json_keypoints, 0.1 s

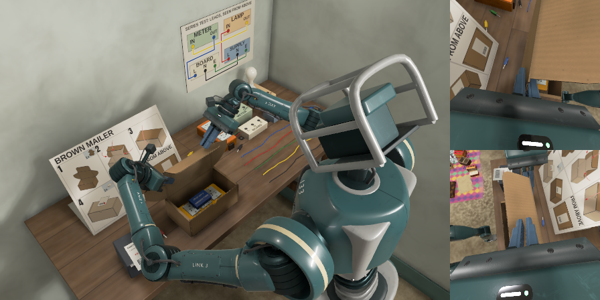R 529 -22 267, 14 67 -73, 99 -7 13, 6. L 574 110 169, -5 -70 -71, -100 7 0, 2. Base. Camera -137 601 1072, 50 -54 -68, -74 -67 -2
{"right": {"points": [511.9, -103.0, 354.3, 515.9, -21.4, 265.4, 541.8, -23.2, 268.8]}, "left": {"points": [580.3, 194.3, 254.5, 563.2, 111.1, 168.9, 585.6, 109.6, 168.8]}, "base": [0.0, 0.0, 0.000]}

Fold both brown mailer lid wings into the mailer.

{"right": {"points": [545.6, -152.4, 353.7, 536.7, -65.8, 269.3, 571.6, -68.0, 270.5]}, "left": {"points": [580.2, 194.2, 254.4, 564.3, 111.0, 168.9, 584.7, 109.6, 168.8]}, "base": [0.0, -0.1, 0.000]}
